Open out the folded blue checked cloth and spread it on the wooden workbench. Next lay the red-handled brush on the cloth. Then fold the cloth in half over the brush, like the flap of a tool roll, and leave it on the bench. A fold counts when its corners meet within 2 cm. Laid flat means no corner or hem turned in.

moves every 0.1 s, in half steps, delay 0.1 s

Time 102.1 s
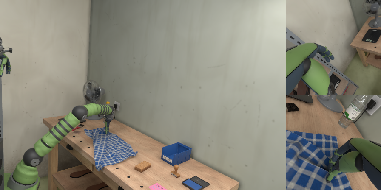C512 R441698744500600493492507599005t515526646i523548644m506545644e406624638 L267575665500600500520500402118t515527641i523390644m506390644e244597593

Ri500493499
Rt500505500i499496498m500498498
Rt501513500i497494496m500496497
Rt501520499i497492495m500494496
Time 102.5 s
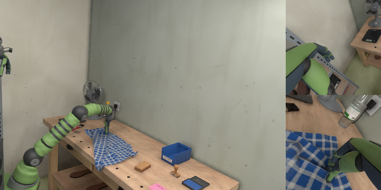C512 R441698744500600493492507599001t514527646i523543643m506542644e406625638 L267575665500600500520500402118t515527641i523390644m506390644e244597593

Rt502521499i497491495
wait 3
R488482493
R479460488
R467438485
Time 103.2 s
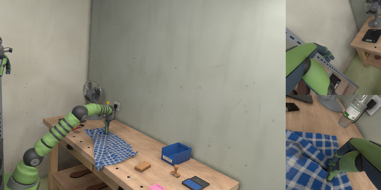C512 R440697744500600493492507599000t514528647i522543643m507543644e405623638 L267575665500600500520500402118t515527641i523390644m506390644e244597593

R463428484
R473444486
hold
hold
